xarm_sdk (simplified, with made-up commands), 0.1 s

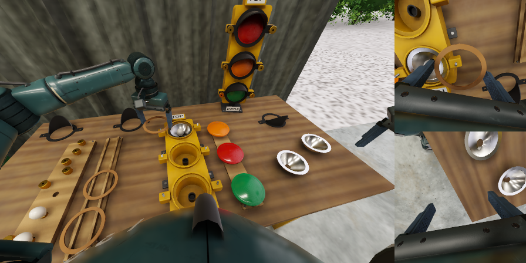R 321 -448 1026, 0 0 -100, 100 5 0, 110. L 505 186 971, 0 0 -100, 16 99 0, 103. Base. Head 3 44. Camera 111 4 1307, 72 4 -69, 5 -100 0
right.set_servo_cartesian([321.2, -448.1, 1025.6, -179.8, -0.1, 92.9])
right.set_gripper_position(850)
left.set_servo_cartesian([504.8, 186.0, 970.6, 179.8, -0.2, 170.7])
left.set_gripper_position(796)
base.move(0.0, 0.0, 0.0)
head.move(3.0, 43.9)

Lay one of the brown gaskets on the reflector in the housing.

right.set_servo_cartesian([321.2, -447.8, 1025.9, -179.9, -0.1, 92.9])
left.set_servo_cartesian([517.2, 138.6, 966.6, 180.0, 0.0, 170.6])
left.set_gripper_position(775)
base.move(-0.1, 0.0, 0.0)
